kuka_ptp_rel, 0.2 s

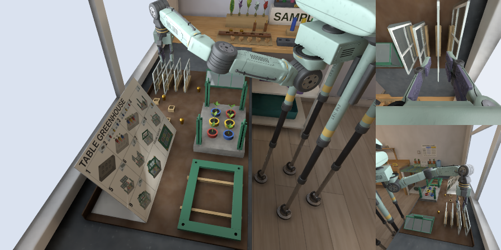R joints 8 106 81 60 -107 -99 49, 694 -430 178, -8 -15 -99, 86 -51 0, 33. Torso joints 618. Base. Camera 939 649 750, -22 -69 -69, -94 33 -2

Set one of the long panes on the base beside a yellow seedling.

PTP_REL {A1 0.15, A2 -1.27, A3 0.81, A4 1.61, A5 0.54, A6 1.97, A7 -1.13}
GRIP(23.6)
